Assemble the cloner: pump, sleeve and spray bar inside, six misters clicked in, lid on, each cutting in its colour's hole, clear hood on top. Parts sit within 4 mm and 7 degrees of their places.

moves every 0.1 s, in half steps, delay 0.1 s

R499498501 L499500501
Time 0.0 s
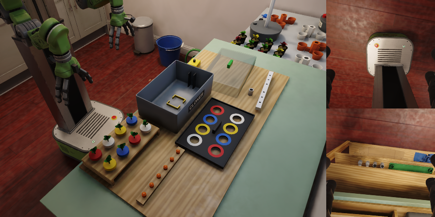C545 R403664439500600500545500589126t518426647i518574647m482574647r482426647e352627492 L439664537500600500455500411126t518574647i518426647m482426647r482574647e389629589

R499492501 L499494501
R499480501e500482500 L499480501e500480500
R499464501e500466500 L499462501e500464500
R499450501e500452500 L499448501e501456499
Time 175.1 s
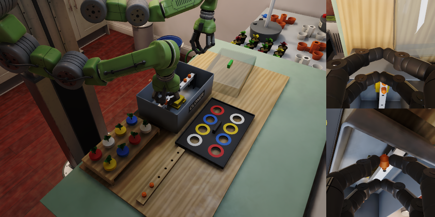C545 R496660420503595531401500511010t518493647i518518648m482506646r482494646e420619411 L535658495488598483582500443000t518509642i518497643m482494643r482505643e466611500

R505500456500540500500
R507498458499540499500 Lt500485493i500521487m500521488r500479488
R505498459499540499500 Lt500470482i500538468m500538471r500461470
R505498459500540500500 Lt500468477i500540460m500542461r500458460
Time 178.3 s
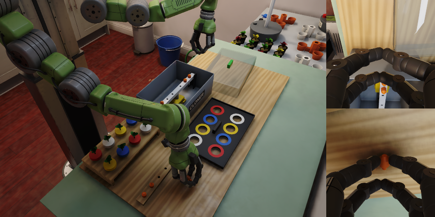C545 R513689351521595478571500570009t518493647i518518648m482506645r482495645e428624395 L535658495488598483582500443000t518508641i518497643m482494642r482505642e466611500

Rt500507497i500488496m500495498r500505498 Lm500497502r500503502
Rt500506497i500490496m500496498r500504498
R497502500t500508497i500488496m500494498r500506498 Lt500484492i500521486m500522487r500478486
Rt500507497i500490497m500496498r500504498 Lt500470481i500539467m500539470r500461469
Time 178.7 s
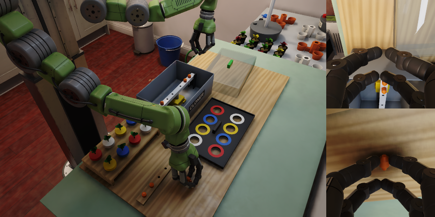C545 R513690351521595478571500571010t518493647i518518647m482506646r482494646e429624395 L535658495488598483582500443001t518512644i518495645m482492644r482507644e466611500

Rt500508497i500488496m500493497r500506497 Lt500469477i500540460m500542462r500459461
Rt500509496i500486495m500492496r500508496 Lt500476484i500533472m500535473r500466472
Rt500510496i500485495m500491496r500509496 Lt500483489i500526480m500527481r500473480
Rt500511495i500483494m500489495r500511495 Lt500489493i500518488m500519488r500481488
Rt500512495i500482494m500488495r500512495 Lt500496497i500510494m500511494r500490494
Rt500512494i500481493m500488494r500512494 Lt500502501i500501501m500502500r500498500
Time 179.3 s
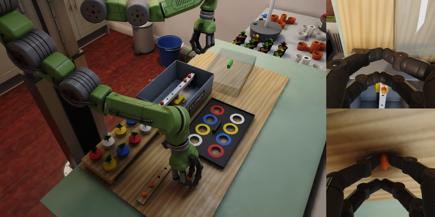C545 R513690351521595478571500571009t518493647i518518647m482506645r482494645e429624394 L535658495488598483582500443000t518508641i518498643m482494642r482504642e466611500

Lt500505502i500495503m500496502r500503502
Li500496503m500497502
Lt500496499i500506497m500507497r500493497
Lt500479489i500528480m500528481r500472481
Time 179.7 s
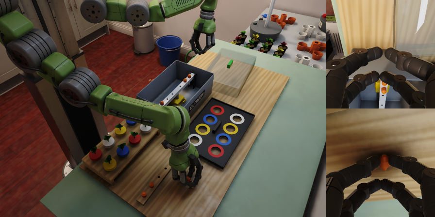C545 R513690351521595478571500571009t518493647i518518647m482506645r482495645e429624394 L535658495488598483582500443002t518512643i518494645m482491644r482507644e466611500

Lt500468478i500541461m500541463r500459463
Lt500473482i500536469m500536470r500464469
Lt500480487i500528478m500528479r500472478
Lt500487492i500521486m500521487r500479486
Lt500493496i500513492m500513493r500487493
Lt500501500i500504499m500504499r500496499
Lt500505503i500495503m500496503r500503503
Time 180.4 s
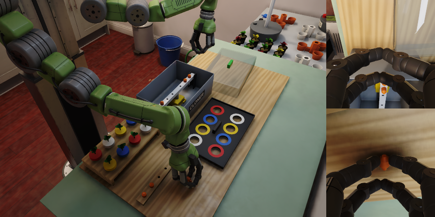C545 R513690351521595478571500571009t518493647i518518647m482506645r482495645e429624394 L535658495488598483582500443000t518508641i518498643m482494642r482504642e466611500

Lt500504502
Li500497501
Lt500486493i500519488m500520489r500481488
Lt500472483i500537470m500538472r500463471
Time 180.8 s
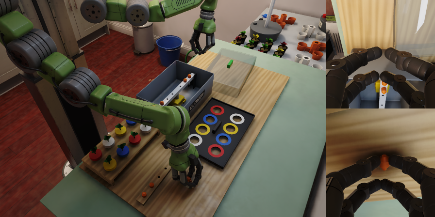C545 R513690351521595478571500571009t518493647i518518647m482506645r482495645e429624394 L535658495488598483582500443003t518512644i518494645m482491644r482507645e466611500

Lt500468477i500541461m500542461r500458460
Lt500475483i500534470m500536470r500464470
Lt500482488i500528479m500529479r500472479
Lt500488493i500520487m500521487r500479487
Lt500495497i500512494m500512493r500488493
Lt500501500i500503500m500503499r500497499
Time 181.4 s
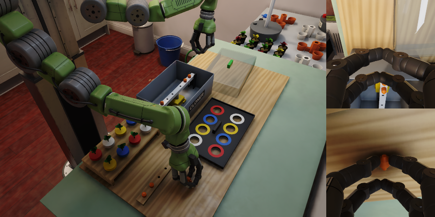C545 R513690351521595478571500571009t518493647i518518647m482506645r482495645e429624394 L535658495488598483582500443000t518508641i518498643m482494642r482504642e466611500

Lt500505502i500495503m500497502r500504502
Lt500504502m500497502r500503502
Lt500501500i500499500m500501500r500499500
Lt500483492i500523485m500523486r500477486
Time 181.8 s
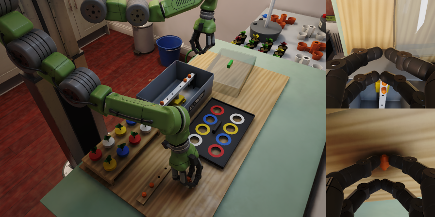C545 R513690351521595478571500571009t518493647i518518647m482506645r482495645e429624394 L535658495488598483582500443003t518512643i518494645m482491644r482507644e466611500

Lt500470481i500539467m500540468r500461468
Lt500469478i500539462m500541462r500459462
Lt500476484i500533472m500534472r500466472
Lt500483489i500526481m500527481r500473481
Lt500490494i500519489m500519489r500481489
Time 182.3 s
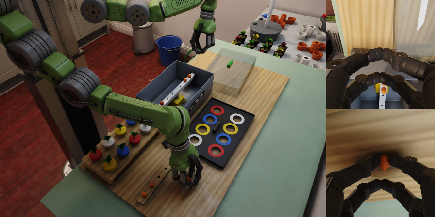C545 R513690351521595478571500571009t518493647i518518647m482506645r482495645e429624394 L535658495488598483582500443000t518507641i518498643m482494642r482504642e466611500

Lt500496498i500510495m500510495r500490495
Lt500502501i500501500m500502500r500498500
Lt500505502i500495503m500497502r500504502
Lr500503502
Lt500501500i500500501m500501500r500499500
Lt500483492i500523485m500523486r500477486
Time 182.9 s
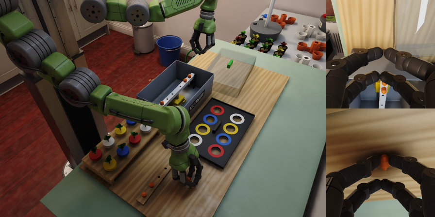C545 R513690351521595478571500571009t518493647i518518647m482506645r482495645e429624394 L535658495488598483582500443002t518512643i518494645m482492644r482507644e466611500

Lt500470481i500540466m500539469r500460468
Lt500469478i500539461m500541462r500459462
Lt500476484i500533472m500534473r500466472
Lt500483489i500526480m500527481r500473480
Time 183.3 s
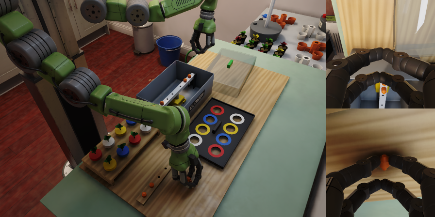C545 R513690351521595478571500571009t518493647i518518647m482506645r482495645e429624394 L535658495488598483582500443000t518507641i518498643m482495642r482504642e466611500

Lt500490494i500519488m500519488r500481488
Lt500496498i500510495m500511495r500490495
Lt500502501i500501500m500502500r500499500
Lt500505503i500495503m500497503r500504503
Rt500508496i499487495m500491496r500509496 Lt500504502m500497502r500503502
R497500500t500502499i500496499m500497499r500503499 Lt500502501i500497502r500501501
Rt500499500i500501500m500501500r500499500 Lt500484492i500521487m500522487r500478487
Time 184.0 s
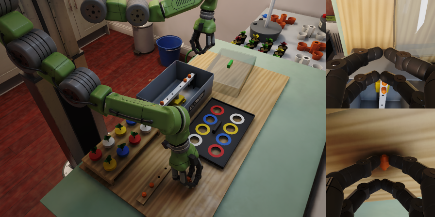C545 R513690351521595478571500571009t518493647i518518647m482506645r482494645e429624394 L535658495488598483582500443002t518512644i518494645m482492645r482507644e466611500

Rt500499500i500501500m500501500r500499500 Lt500470482i500539468m500539470r500461469
R499500501499498499500t500499500i500502500m500502500r500498500 Lt500469477i500541459m500542460r500458460
R500500503493498493500t500498500i500503500m500502500r500498500 Lt500476483i500534470m500535471r500465470
R500498506488500487500t500492499i500507500m500507500r500493500 Lt500483489i500528479m500528480r500472480
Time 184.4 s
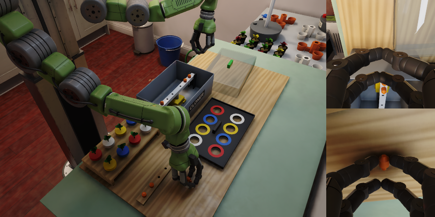C545 R513690351522595478570500571013t518491647i518519647m482508646r482492646e429624395 L535658495488598483582500443000t518506641i518498643m482495642r482504642e466611500

R498498507481500480500t500486499i500512500m500511500r500488500 Lt500490493i500520486m500520487r500480487
R496498507475500474500i500512500m500510501 Lt500496498i500512494m500511494r500489494
R493498507471500472500t500495500i500510500m500507501r500493501 Lt500502500i500502499m500503499r500498499
R493498507471500472500t500501501i500507500 Lt500505503i500495503m500497502r500504502
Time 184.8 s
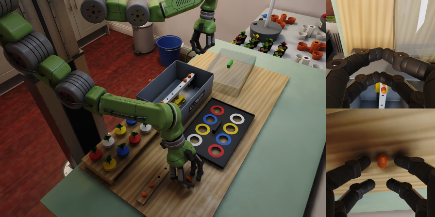C545 R514690352533588467570500571033t518478646i518527646m482517646r482483646e420631400 L535658495488598483582500443000t518508641i518498643m482494642r482504642e466611500

R491498505472500471500t500502500i500504500m500502500 Lt500504502r500503502
R491500505472500471500r500499500 Li500497501
R491500505474500473500i500498500 Lt500485493i500521487m500521488r500478488
R493500507477500475500i500496500 Lt500470482i500539468m500538470r500461469
